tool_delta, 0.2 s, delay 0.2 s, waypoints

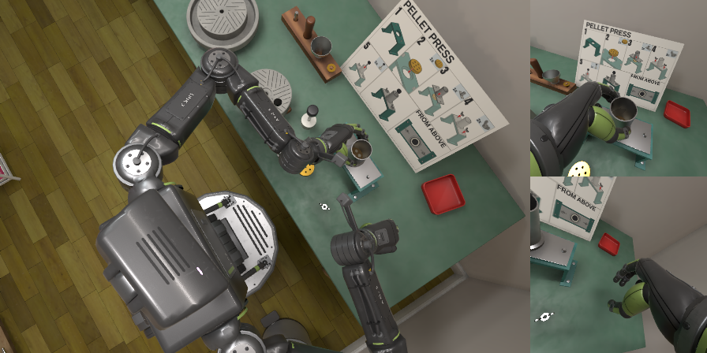R 280 939 -4, 3 100 0, 98 -3 21, 37, tips 15 21 124, 24 73 126, 6 73 125, -10 40 66, -22 39 60. L 247 927 205, 65 71 -26, -38 1 -92, 52, tips 15 -15 124, 24 -81 126, 6 -82 125, -10 -40 66, -22 -39 60. Base. Camera 1106, 0 99 14, 100 0 0

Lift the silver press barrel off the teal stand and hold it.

R500500500500500499499t500499500i500500500m500500500r500500500l500500500 L501501500499500502482t503466491i498520497m500520496r500500495l501499495 B500500500
